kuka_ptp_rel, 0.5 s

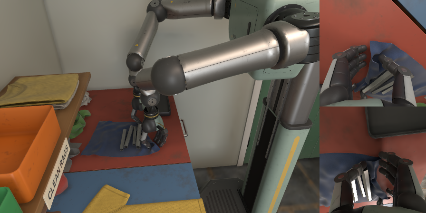R joints 88 22 -124 89 -57 2 -21, 498 -140 822, -8 1 -100, -100 3 8, 29, tips 0 -24 145, 23 22 146, 0 23 147, -23 22 147. L joints 81 10 -114 89 -64 -8 18, 462 20 820, -1 -1 -100, 87 49 -1, 28, tips 0 23 145, 23 -23 146, 0 -23 146, -23 -23 146. Torso joints 809. Base. Camera 477 799 1511, -5 -84 -54, -100 8 -3

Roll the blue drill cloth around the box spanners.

R: GRIP(29.0)
L: PTP_REL {A1 0.00, A2 0.11, A3 0.03, A4 0.23, A5 -0.04, A6 -0.09, A7 0.10}
L: GRIP(19.7)
L: SET_thumb({thumb_x 0.0, thumb_y -5.4, thumb_z -1.3})
L: SET_index({index_x 0.0, index_y 3.7, index_z 0.2})
L: SET_middle({middle_x 0.0, middle_y 4.2, middle_z -0.3})
L: SET_ring({ring_x 0.0, ring_y 3.7, ring_z 0.2})
